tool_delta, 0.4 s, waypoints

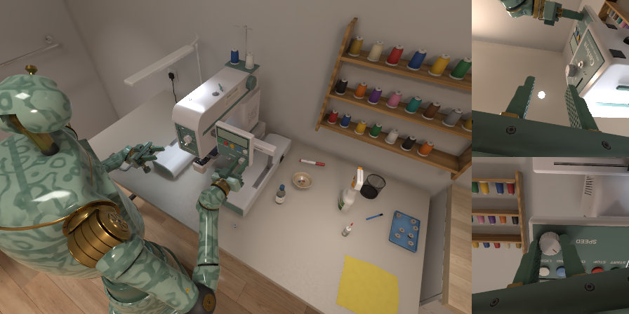R 13 703 609, 53 -1 85, -82 25 52, 28. L -332 726 685, 83 -43 -36, 40 0 92, 44. Base. Camera 1014, -1 74 67, 100 1 0

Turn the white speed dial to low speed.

R499501500500500467496 L500500500 B500500500
